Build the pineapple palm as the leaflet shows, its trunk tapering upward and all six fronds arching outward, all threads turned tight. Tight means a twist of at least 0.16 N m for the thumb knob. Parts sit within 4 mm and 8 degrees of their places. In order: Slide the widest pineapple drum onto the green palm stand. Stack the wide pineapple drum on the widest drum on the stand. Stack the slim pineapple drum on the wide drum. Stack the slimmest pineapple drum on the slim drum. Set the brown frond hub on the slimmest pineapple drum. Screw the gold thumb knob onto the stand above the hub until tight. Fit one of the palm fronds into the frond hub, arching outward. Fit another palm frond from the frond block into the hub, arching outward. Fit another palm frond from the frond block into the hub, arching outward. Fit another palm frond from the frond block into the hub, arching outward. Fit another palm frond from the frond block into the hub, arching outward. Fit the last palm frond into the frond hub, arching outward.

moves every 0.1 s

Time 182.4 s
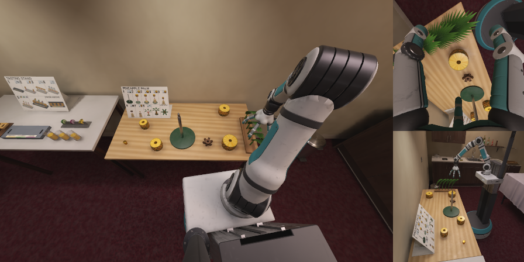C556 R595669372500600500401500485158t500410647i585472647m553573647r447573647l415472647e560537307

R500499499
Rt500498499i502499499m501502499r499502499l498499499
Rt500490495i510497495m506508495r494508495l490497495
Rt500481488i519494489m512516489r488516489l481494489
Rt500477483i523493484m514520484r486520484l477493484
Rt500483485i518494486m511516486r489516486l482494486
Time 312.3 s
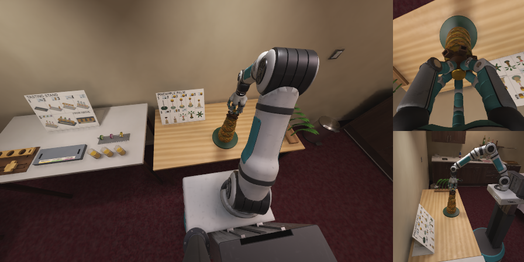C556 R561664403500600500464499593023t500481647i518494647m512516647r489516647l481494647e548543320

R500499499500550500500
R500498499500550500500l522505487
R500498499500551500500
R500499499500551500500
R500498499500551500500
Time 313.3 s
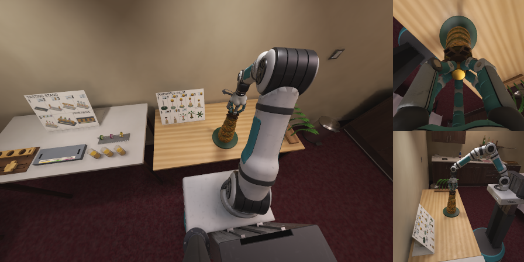C557 R561664403500600500600500500023t500481647i519494647m512516647r489516647l481494647e548543320

R500498499500551500500
R500498498500551500500
R500498498500551500500
R500498498500551500500
R500498498500550500500
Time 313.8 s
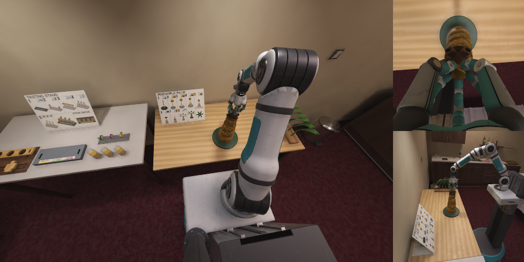C557 R561664403500600500556500417023t500481647i519494647m512516647r489516647l481494647e548543320

R500498498500550500500
R500498498500545500500i478509487r512480487l522504487
R500498498500525500500
R500498498500508500500
R500498498500501500500
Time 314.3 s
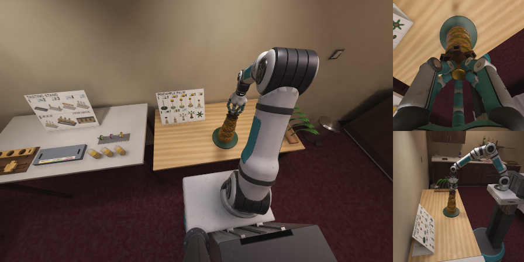C557 R561664403500600500508500400023t500481647i519494647m512516646r489516647l482494647e548543319

hold
Rt500511495i485506492m491488493r508487493l515503492
R500497498t500503499i496501499m498497499r502497499l504501499
Rt500499500i501500500m501500500r500501500l499500500
Rm500500499
R500498499500493500500t500500499i500500499m500501499r500501499l500500499
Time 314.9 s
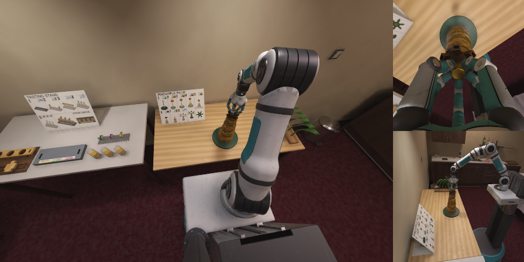C557 R561663403500600500510500400027t500478648i521493648m513517647r488517647l480493647e548542319

R500498499500473500500t500500499i500500499m500501499r499501499l500500499
R500499499500455500500t500497499i503499499m502503499r498503499l497499499
R500499499500449500500t500493499i507497499m505506500r496505500l492498499
R500500499500448500500t500492499i508497499m505507500r496506500l492498500
R501500499500447500500t500495500i505498500m503504501
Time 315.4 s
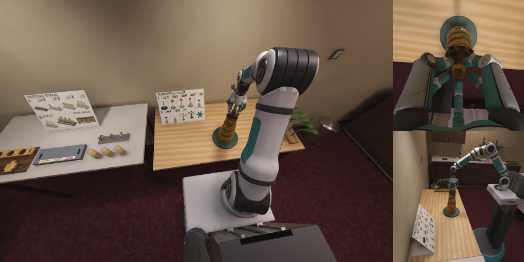C556 R561663403500600500582500443041t500471646i527491647m517523646r484522646l473491646e548542320

R501500499500447500500r498502500
R501499499500448500500
R500499499500448500500
R500499499500448500500
R500500499500448500500
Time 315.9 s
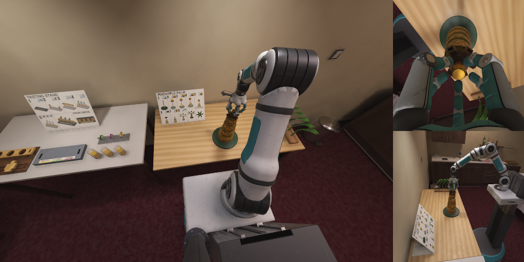C556 R561663403500600500593500538043t500470647i528491647m517524647r483524646l472491646e548543320

R501500498500447500500
R501499498500447500500
R501499499500448500500
R500500499500448500500
R500500499500448500500
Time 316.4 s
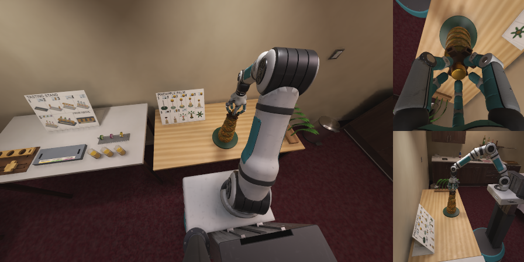C556 R561664403500600500518500598043t500470647i528491647m517524647r483524646l472491646e548543320

R500499499500448500500
R500499499500447500500
R501499499500447500500
R501499499500448500500t500503500i497501500m498497500r502498500l502501500
R500500499500448500500t500506500i493502500m496494500r504495500l506502500
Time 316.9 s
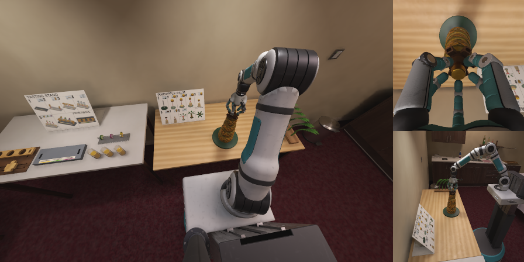C556 R561664403500600500427500568040t500472647i527491647m517523647r483523647l472491647e548543320

R500500499500454500500t500509500i490503500m494492500r505493500l509503500
R500499499500474499500t500511500i489504500m493491500r506491500l511503500
Rt500506500i494502499m496495499r504494500l510503500
Rt500502499r501499499l502501499
R500500499500507501500t500507495i490503494m494491494r506492494l509503494
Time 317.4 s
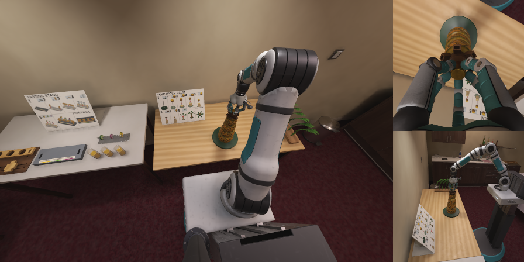C556 R561664403500600500409500542026t500479647i520493648m512517648r487517647l479493648e548543320

R500500499500526501500t500513492i482506489m489484489r511486489l516506489
R501499499500543500500t500514493i481507489m488484489r511485490l519506489
R500498499500549500500t500514493i481507488m487484488r511484489l519505489
R500498499500550500500t500515492i479508487m486482487r511482488l520505488
R500498499500551500500
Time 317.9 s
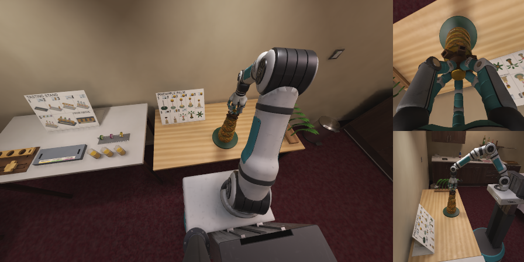C557 R561664403500600500469500595023t500480646i518494646m512515647r489516646l480494646e548543320

R500498498500551500500
R500498498500551500500
R500498498500551500500
R500498498500551500500
R500498498500551500500
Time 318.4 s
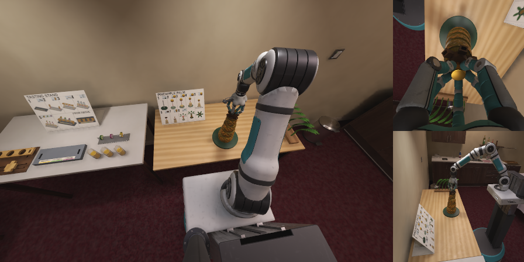C557 R561664403500600500561500579023t500480646i518494646m511516647r488516646l480494646e548543320

R500498498500551500500
R500498498500550500500
R500498498500550500500i480508488m486483487l521504488
R500498498500541500500
R500498498500521500500
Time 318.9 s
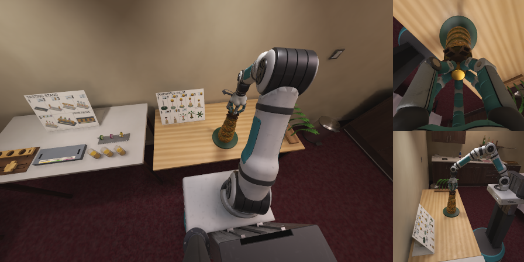C557 R561664403500600500600500507023t500480646i518494647m512515647r489516646l481494646e548543320

R500498498500506500500
hold
hold
R500498498500521500500
R500498498500538500500
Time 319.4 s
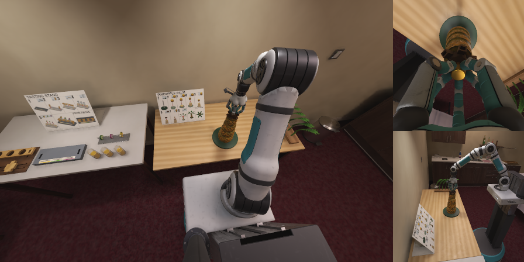C557 R561664403500600500599500483023t500480646i518494647m512515647r489516646l481494646e548543320

R500498498500528500500
hold
Rm484484487r508481489l521502489
hold
R500498499500504500500i480510487m483485487l521501489
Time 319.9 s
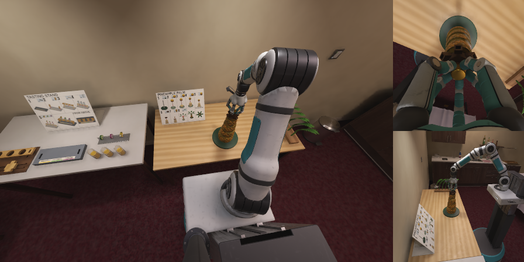C557 R561664403500600500595500467023t500480646i518493647m513514647r490517646l481495646e548543320

R500498499500522500500
R500498499500538500500
R500498498500528500500i481513487m481486487r505479489l521497488
R500497498500511500500i483517488m478489487r502477489l523493488
Ri484519488m476491487r499476489l523490488
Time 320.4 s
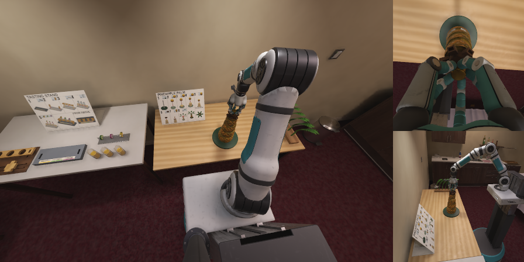C557 R561664402500600500576500435023t500480646i516489646m516511646r494519646l480499646e548543320

Ri485521488l523488488
Rt500511494i486513490m483490490r502482491l519494491
Rt500504499i496505498m494497498r500494498l506498498
R500496499t500499500i501500500m500501500r500501500l500501500
Rm500501500l499500500
Rt500499499r499500499
Ri500500499m500501499r499500499l500499499
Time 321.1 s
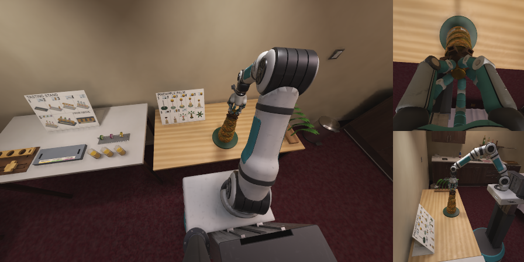C557 R561663403500600500576500435028t500478646i518487647m518512647r494521646l478500646e548543320

R500497499t500497499i502500499m501502499r498501499l498498499
R500489498t500494500i508500499m502508499r493504500l494495499
R500479498t500491501i512501500m502512500r490506501l491493501
R500471498t500489501i513500501m503513501r489507502l489492502
R501469499t500489500i512500501m504512501r490507501l490493501
